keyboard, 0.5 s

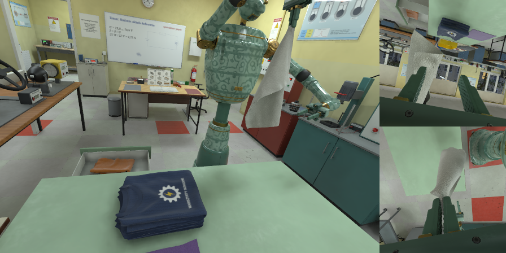R 462 -162 913, 5 98 -17, -32 17 93, 5. L 718 271 934, -88 34 -33, 35 1 -94, 55. Base. Camera 1459, 5 41 91, 99 -13 0

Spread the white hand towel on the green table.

R> a5 w6 e13 l2 z2 L> a18 f4 w1 k1 q2 j4
